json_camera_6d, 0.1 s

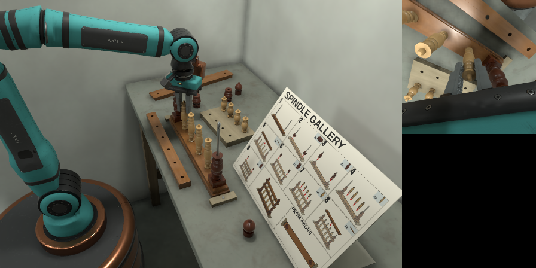R -57 -88 1089, 0 79 62, -92 -24 30, 21. Camera 718, 0 -79 -61
{"arm": {"position": [-0.057, -0.088, 1.089], "rotation": [-0.390, 0.565, -0.727, -0.921, -0.243, 0.305], "gripper": 0.021}}

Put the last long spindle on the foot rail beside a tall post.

{"arm": {"position": [-0.057, -0.085, 1.092], "rotation": [-0.390, 0.564, -0.728, -0.921, -0.242, 0.306], "gripper": 0.000}}
